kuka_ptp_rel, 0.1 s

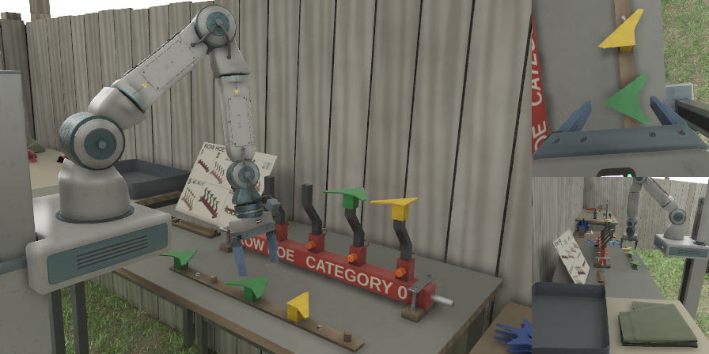R joints 13 45 -19 135 6 -4 58, 352 -228 92, -1 -26 -97, -100 1 0, 106. Torso joints 611. Base. Camera -465 -929 552, 75 63 -22, 65 -76 2

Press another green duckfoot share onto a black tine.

PTP_REL {A1 0.13, A2 0.33, A3 0.15, A4 -0.14, A5 0.02, A6 -0.21, A7 0.03}
